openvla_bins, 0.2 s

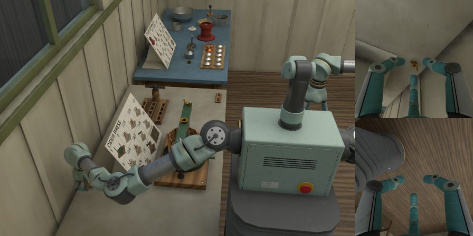R 555 -7 1448, 1 82 58, 89 -28 37, 48, tips 0 -32 146, 28 16 147, -28 16 147. L -390 289 1512, 0 64 77, -66 58 -48, 44, tips 0 30 146, 26 -15 147, -26 -15 146. Base. Camera 1926, -2 -80 -60

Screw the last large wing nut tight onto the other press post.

128 128 129 128 128 128 86 128 128 128 128 128 128 128 128 128 121 126 157 128 128 128 80 128 128 128 128 128 128 128 128 128 128 128 128
